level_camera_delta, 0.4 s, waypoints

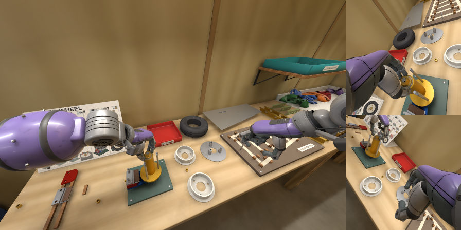R 270 305 254, 0 100 0, -69 0 72, 20, tips 17 23 106, 17 71 107, 6 43 74, -10 40 66. L -101 368 294, 0 100 -1, -46 -1 -89, 28, tips 15 -26 124, 23 -69 126, 6 -68 125, -10 -40 66. Base. Head 1 33. Camera 1372, 0 54 84, 100 0 0

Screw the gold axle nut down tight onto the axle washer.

R500500500500500500501t500500500i500500500m500500500r500500499 L501499500501447500501t500499500i500500500m500500500r500500500 B500500500 E501499
